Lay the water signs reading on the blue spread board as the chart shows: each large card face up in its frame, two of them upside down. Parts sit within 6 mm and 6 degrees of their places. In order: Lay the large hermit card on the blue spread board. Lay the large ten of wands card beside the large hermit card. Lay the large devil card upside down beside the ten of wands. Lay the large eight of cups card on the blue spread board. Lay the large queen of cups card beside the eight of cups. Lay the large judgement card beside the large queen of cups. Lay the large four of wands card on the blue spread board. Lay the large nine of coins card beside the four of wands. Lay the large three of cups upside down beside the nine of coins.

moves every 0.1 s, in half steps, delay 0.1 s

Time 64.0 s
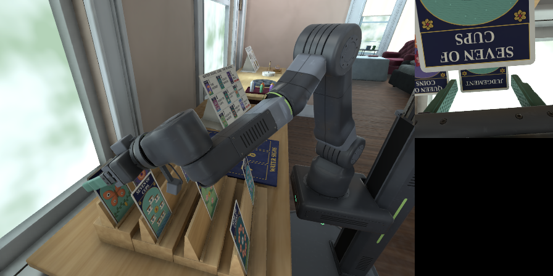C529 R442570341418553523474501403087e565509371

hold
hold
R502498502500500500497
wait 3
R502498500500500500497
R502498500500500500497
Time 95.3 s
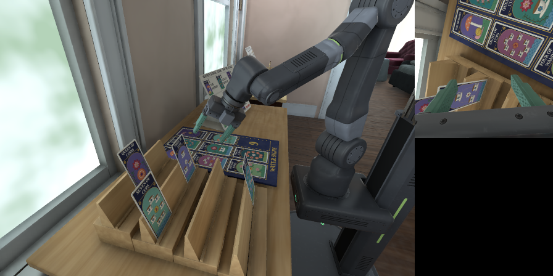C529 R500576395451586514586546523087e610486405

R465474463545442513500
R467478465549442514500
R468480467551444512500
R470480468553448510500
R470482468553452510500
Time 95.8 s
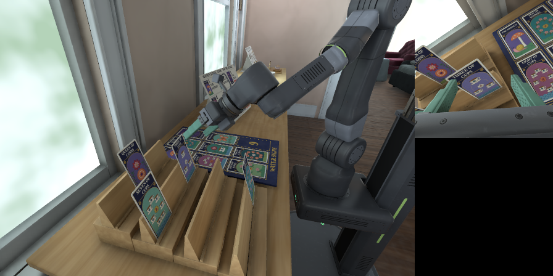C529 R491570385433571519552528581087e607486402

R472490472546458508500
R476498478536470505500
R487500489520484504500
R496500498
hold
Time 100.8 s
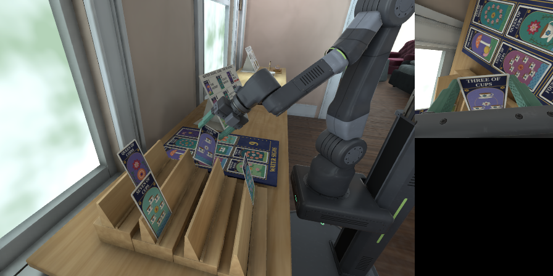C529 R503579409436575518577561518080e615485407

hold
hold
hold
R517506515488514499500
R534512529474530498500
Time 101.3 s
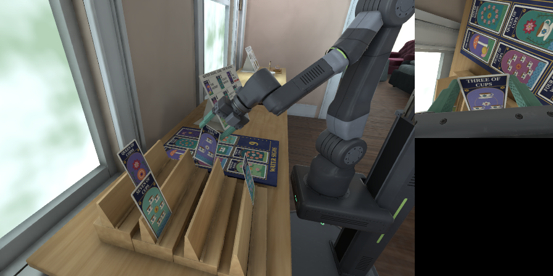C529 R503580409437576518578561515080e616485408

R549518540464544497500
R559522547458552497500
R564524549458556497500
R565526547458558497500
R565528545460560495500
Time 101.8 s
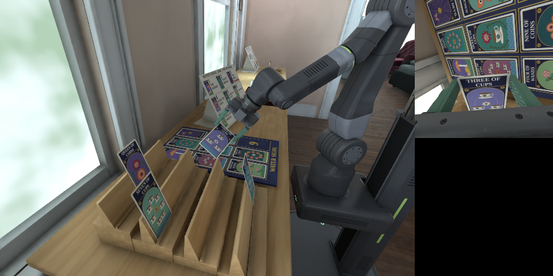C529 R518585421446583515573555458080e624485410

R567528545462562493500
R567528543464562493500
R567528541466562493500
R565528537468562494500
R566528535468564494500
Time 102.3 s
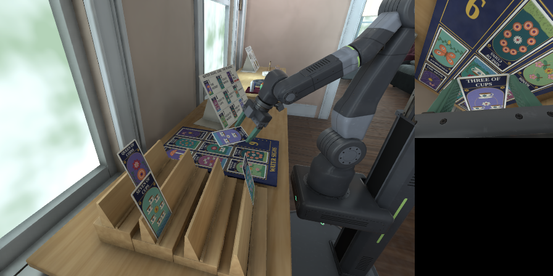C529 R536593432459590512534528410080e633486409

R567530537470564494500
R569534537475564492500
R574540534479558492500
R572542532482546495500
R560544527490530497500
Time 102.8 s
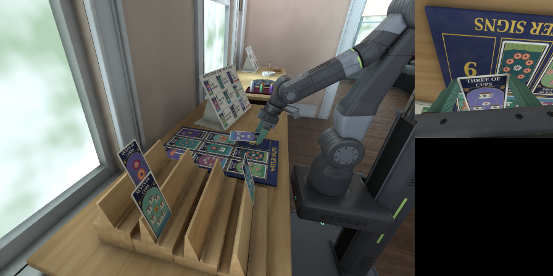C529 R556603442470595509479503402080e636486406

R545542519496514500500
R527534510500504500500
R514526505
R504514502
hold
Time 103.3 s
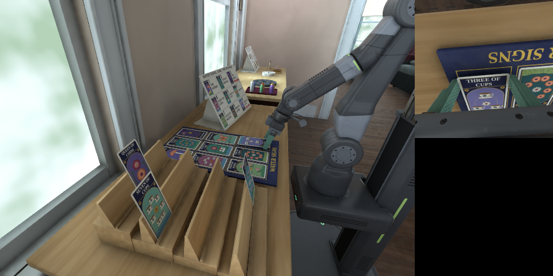C529 R564612445471595509469500405080e631486405

R500500500
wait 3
R498500498
R496502498
hold
hold
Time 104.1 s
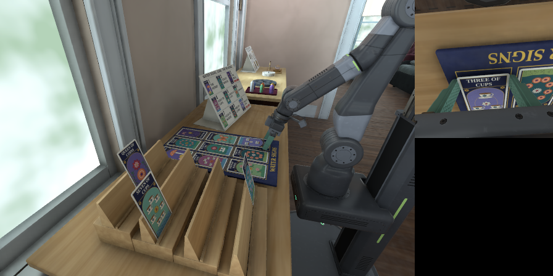C529 R564612445471595509469500405080e630486406

hold
R500500500500500500507
hold
hold
hold
hold
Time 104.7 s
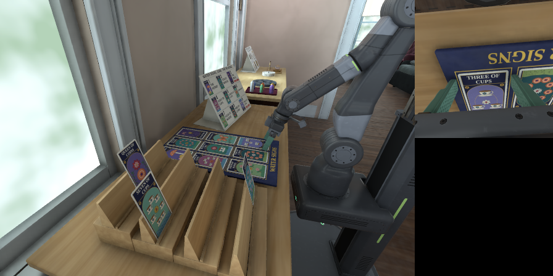C529 R564612445471595509469500405087e630486406

hold
R500484500
R498468500500500500523
R492448503
R486440505
R490460503
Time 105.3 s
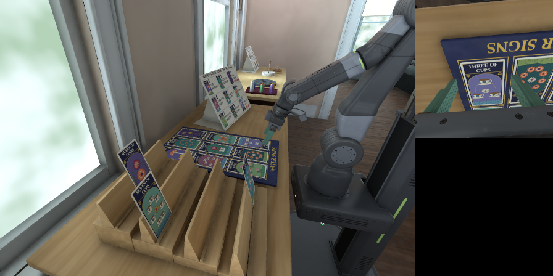C529 R563604446471595510469500405087e637487403

R496486502
hold
hold
hold
hold
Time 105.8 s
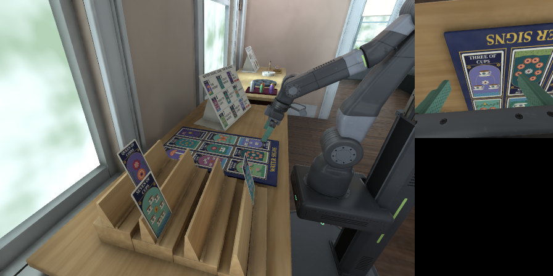C529 R562601446471595509469500405110e641487402

hold
hold
hold
hold
hold
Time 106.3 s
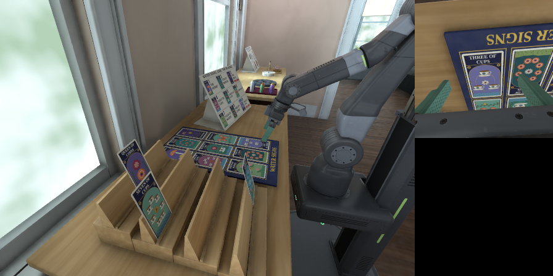C529 R562601446471595509469500405110e641487402

done
